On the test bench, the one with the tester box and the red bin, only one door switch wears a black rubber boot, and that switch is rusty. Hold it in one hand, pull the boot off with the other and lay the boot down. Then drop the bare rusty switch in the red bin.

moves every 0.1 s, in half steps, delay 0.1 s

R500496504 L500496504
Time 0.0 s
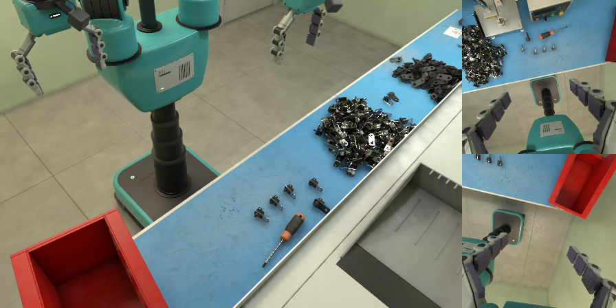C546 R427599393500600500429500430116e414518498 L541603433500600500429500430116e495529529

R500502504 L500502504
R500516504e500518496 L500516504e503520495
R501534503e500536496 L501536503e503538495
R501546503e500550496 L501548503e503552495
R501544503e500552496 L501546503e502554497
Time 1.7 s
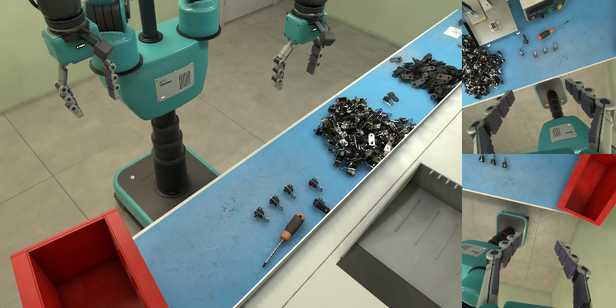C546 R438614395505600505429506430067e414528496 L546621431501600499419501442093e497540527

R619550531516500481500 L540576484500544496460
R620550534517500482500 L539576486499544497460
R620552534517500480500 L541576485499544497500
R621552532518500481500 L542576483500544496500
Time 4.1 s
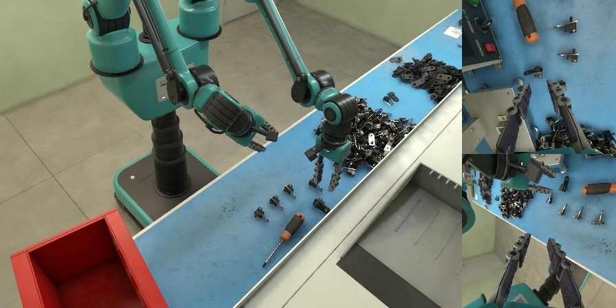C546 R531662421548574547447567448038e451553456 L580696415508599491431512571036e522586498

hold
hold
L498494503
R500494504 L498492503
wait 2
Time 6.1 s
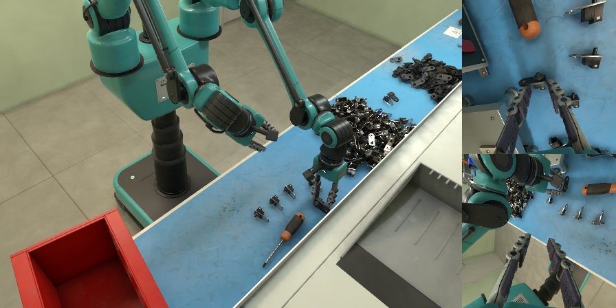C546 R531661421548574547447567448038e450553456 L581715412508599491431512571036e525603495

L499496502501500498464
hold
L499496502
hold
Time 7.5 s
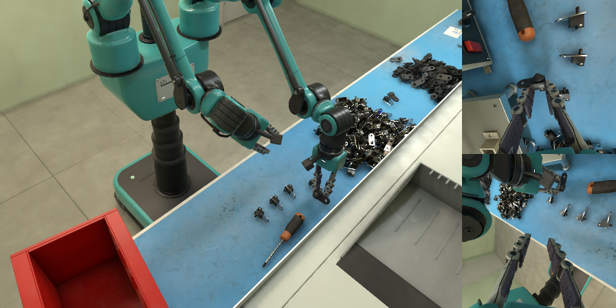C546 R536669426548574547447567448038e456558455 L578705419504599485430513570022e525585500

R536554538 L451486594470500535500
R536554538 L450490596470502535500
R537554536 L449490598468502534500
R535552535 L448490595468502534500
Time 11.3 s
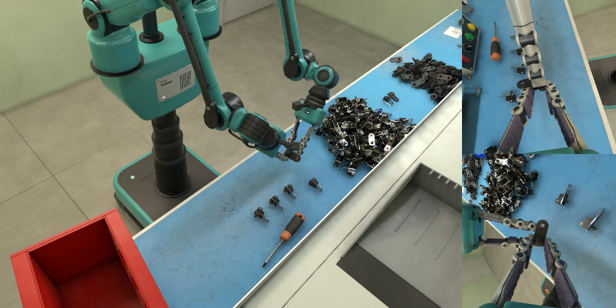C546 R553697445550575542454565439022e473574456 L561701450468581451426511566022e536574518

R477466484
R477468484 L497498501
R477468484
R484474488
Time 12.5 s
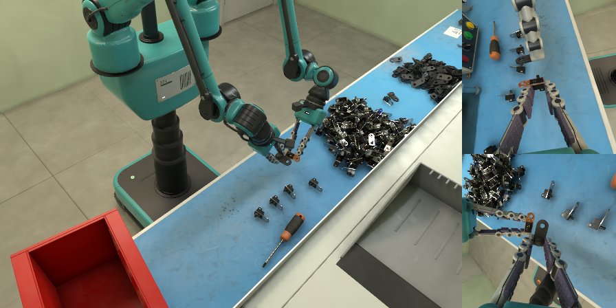C546 R544696438537587531445548431022e470568458 L561702450468581451426511566022e536574518

R461544479469500537500
R463546480469500537500
R466546480469500537500
R472550484469502537500
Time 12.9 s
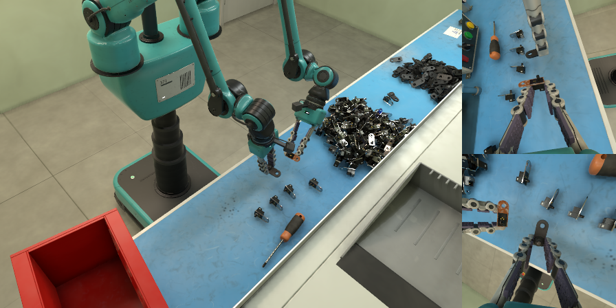C546 R537705434517598514437522425022e474570462 L561702450468581451426511566022e536574518

R482552492472500535500
R490546497479500524500
R496536500488500516520
R497520501
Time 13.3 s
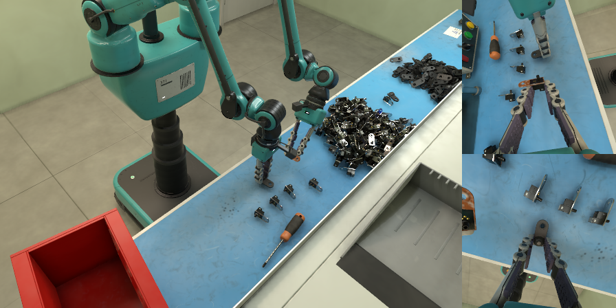C546 R535713433502600501435502424022e479575464 L561702450468581451426511566022e536574518

R497508501
R497500501
hold
hold
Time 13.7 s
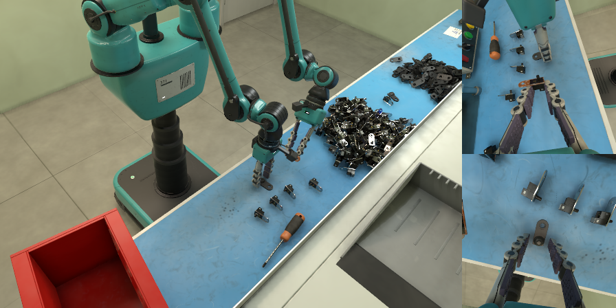C546 R535715432500600500435500424042e481577464 L561702450468581451426511566022e536574518

hold
hold
R498498499
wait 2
R496470500
R489444498 L495494497
R460424488 L476488481498500499500
R427428478 L451478461496498500500
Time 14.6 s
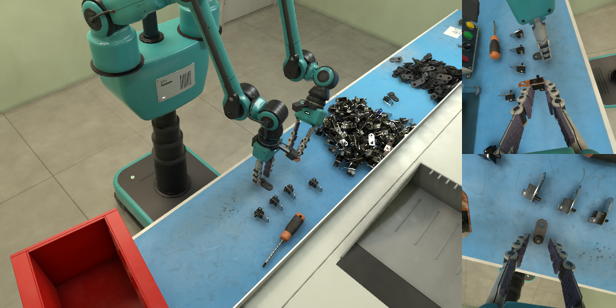C546 R534710432500600500435500424042e478572465 L561702450468581451426511566022e536574517

R396444468 L424470441494498499500
R378460463 L407462426493496500500
R370470460 L399458419493498500500
R368474459 L398458416492498502500
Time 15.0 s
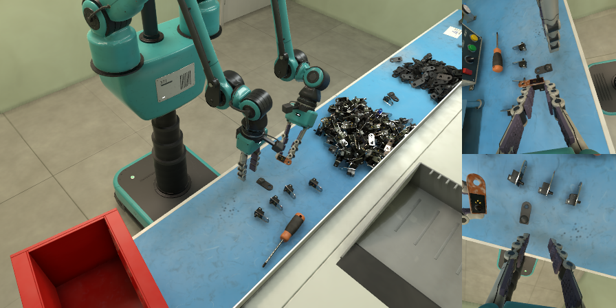C546 R517700426500600500435500424042e467561462 L548697439469580448425513565022e527569512

R370474460 L398458416490498501500
R370474460 L397458418490498501500
R370474460 L397458418490496501500
R370476460 L397458418490496501500
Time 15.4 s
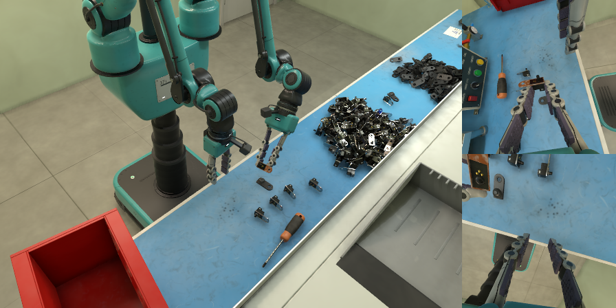C546 R494696419500600500435501424042e455555458 L530690424470577444424515563022e516565507

R370476460 L397458418490496501500
R372476461 L397456418490498501500
R372474461 L397456418490498501500
R372474461 L397456418490498501500
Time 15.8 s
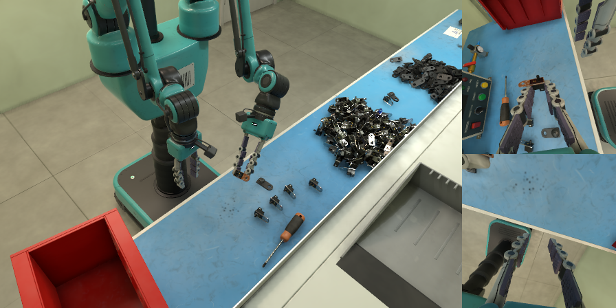C546 R475693412501600500435501424042e446551455 L515684411470575441423518561022e507562504

R370474460 L399458419490498501500
R370474460 L399458419490498501500
R372474461 L399458419490496501500
R373474460 L399458419490496501500
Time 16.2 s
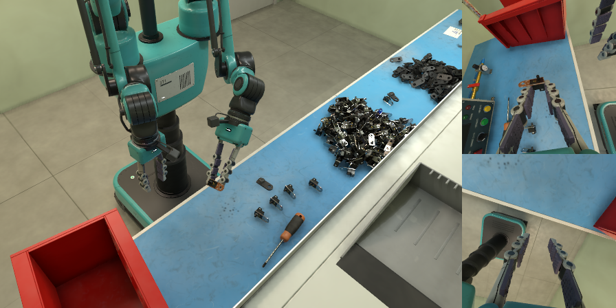C546 R452689405501600500435501424042e433547453 L497678397471572437422521559022e496561501

R373474460 L399458419490496501500
R372474461 L400456418490498501500
R372474461 L400456418490498501500
R374474462 L400456418490498501500
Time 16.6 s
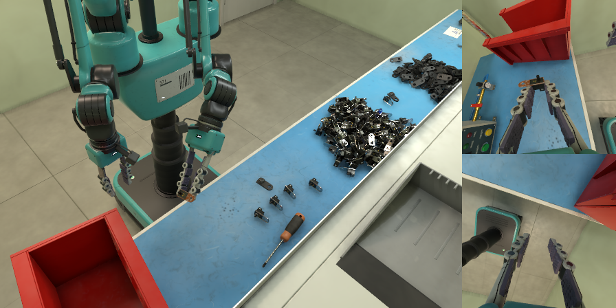C546 R427685397501600501435501424042e418545453 L477670380472568432421523557022e484562498

R384476464 L399458419490498501500
R402480470 L399458419490496501500
R437486481 L401458420490496501500
L402458419490496501500
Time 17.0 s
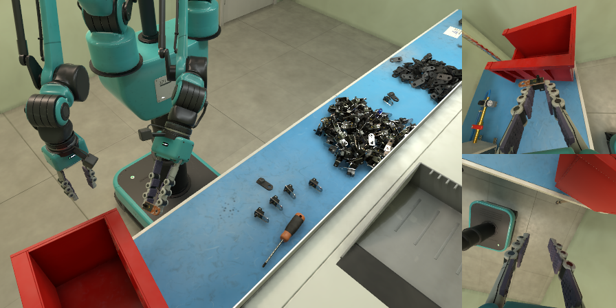C546 R409682391501600500435501424042e411544454 L461664367472565429420525555022e477564496

L404464415488498500500
L407476410488498500500
L415496403490498501500
L427514399490496501500
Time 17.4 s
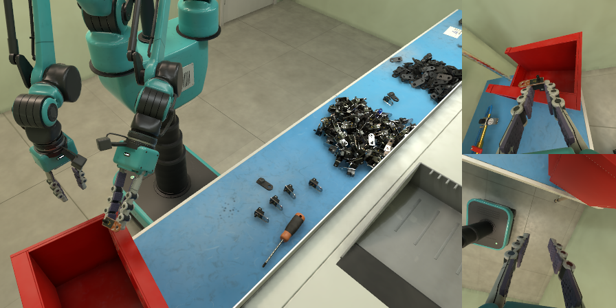C546 R406681390500600500435500424042e410544454 L442658350474561425419528552022e468575489

L446528410490496501500
L464532427
L483524458
hold
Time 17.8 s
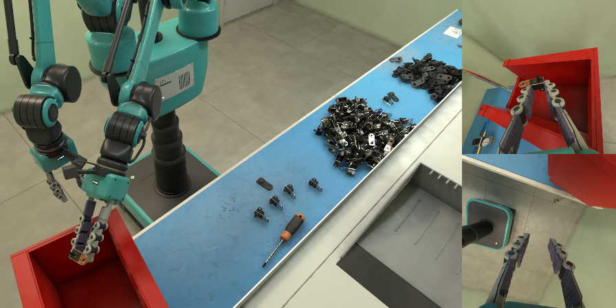C546 R406681389500600500435500424042e410544454 L432663334475558422418530549022e463594483

hold
hold
hold
hold
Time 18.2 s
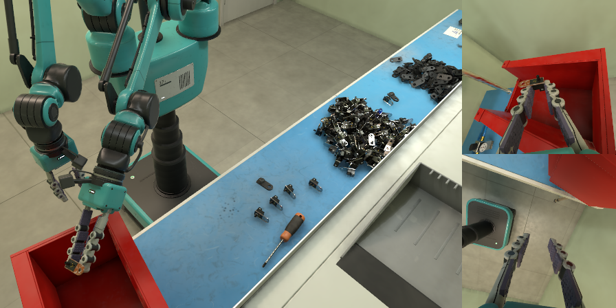C546 R406681390500600500435500424042e410544454 L432664333475557422418530549022e463595482

hold
R501496503 L502496504
R502494504 L502494504
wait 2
L502496504
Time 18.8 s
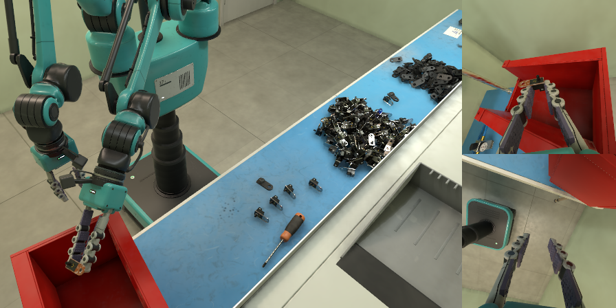C546 R406681390500600500435500424042e410544454 L433664333475557422418530549022e464595482

hold
hold
L501496503500500500540
hold
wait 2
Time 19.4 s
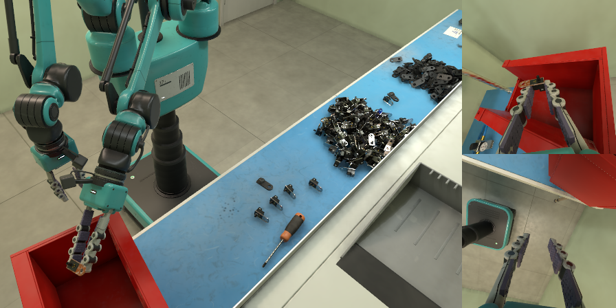C546 R406681390500600500435500424042e410544454 L433664333475557422418530549030e464595482

hold
hold
L501488510
L506474522
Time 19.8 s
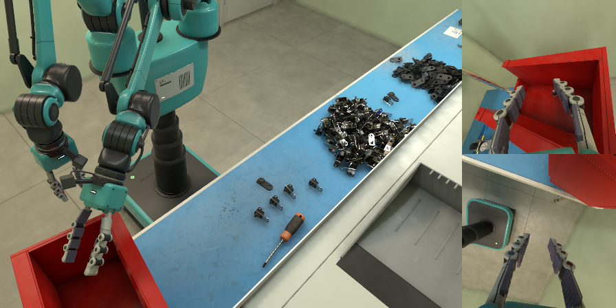C546 R406681390500600500435500424042e410544454 L433664333475557422418530549062e464595482

L512456539
R500496504 L517440554
L521426566
L523420572
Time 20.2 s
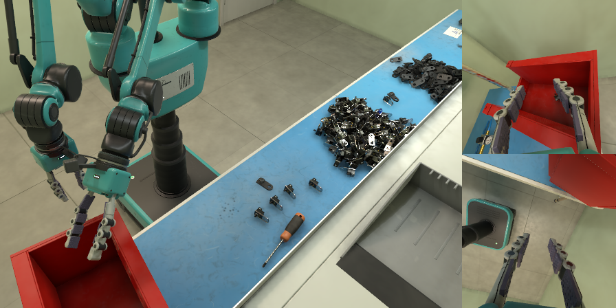C546 R406681390500600500435500424042e410544454 L435657339475557422418530549062e464584485

L522422569
L520430561
L515448546
L508470526
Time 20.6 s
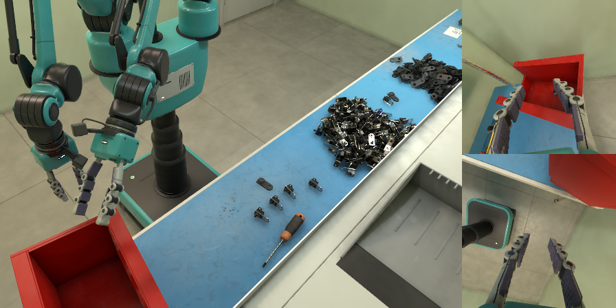C546 R406681390500600500435500424042e410544454 L439644351475557422418530549062e467565496

hold
hold
hold
hold
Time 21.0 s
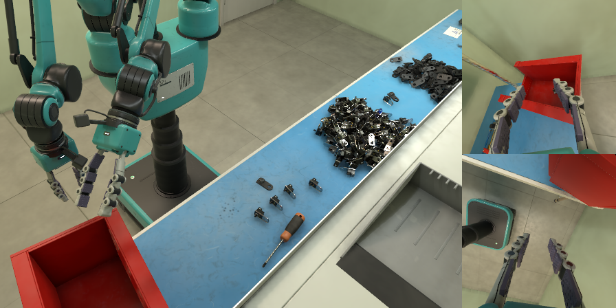C546 R406681390500600500435500424042e410544454 L439643352475557422418530549062e467563497

L500494504
hold
L499494506
L497494505
hold
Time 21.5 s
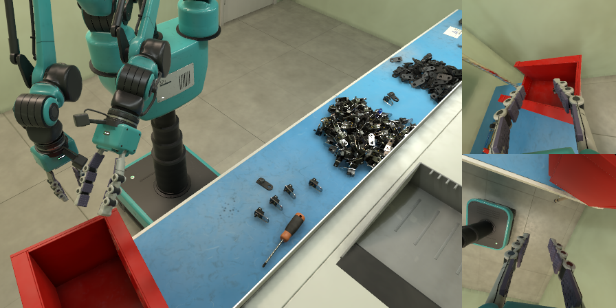C546 R406681390500600500435500424042e410544454 L439642352475557422418530549062e467563497

hold
hold
hold
hold
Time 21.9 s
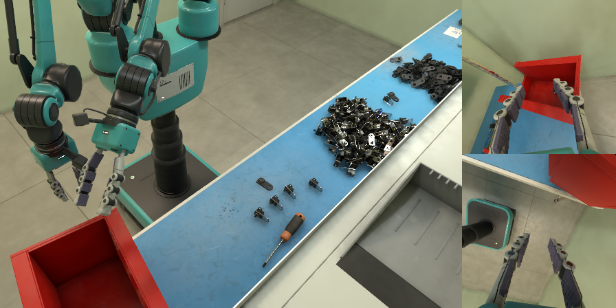C546 R406681390500600500435500424042e410544454 L439642352475557422418530549062e467563497

hold
hold
hold
hold
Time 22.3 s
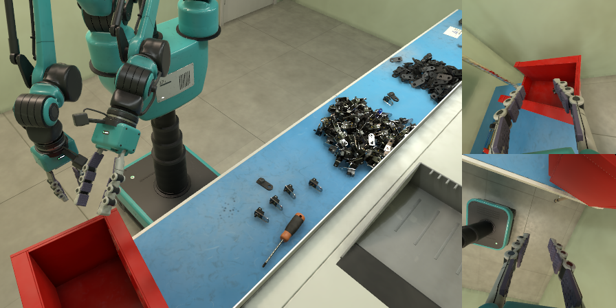C546 R406681390500600500435500424042e410544454 L439642352475557422418530549062e467563497

done
